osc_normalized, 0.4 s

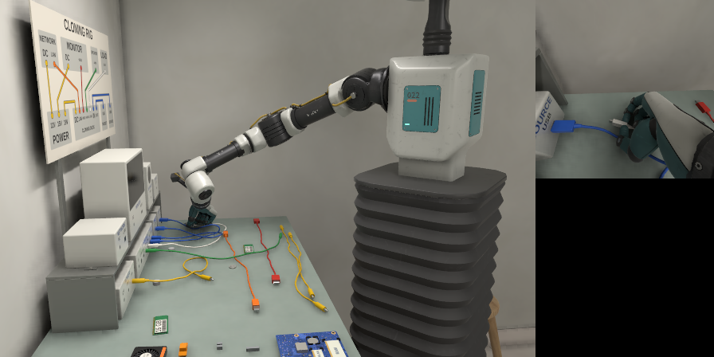R 183 -725 -1, 16 -39 -91, -95 -31 -3, 0, tips 18 37 106, 21 55 107, 7 43 65, -10 41 58, -21 41 53. Base. Camera 1101 370 470, -75 -62 -21, -64 77 0

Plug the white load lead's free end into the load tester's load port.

[-0.138, 0.059, 0.077, -0.005, 0.017, -0.163, 1.00, 0.000, 0.000, 0.000, 0.000, -0.006, 0.002, -0.001, 0.008, -0.013, 0.000, 0.000, 0.000, -0.001, 0.003, -0.008, 0.000, 0.000, 0.000]
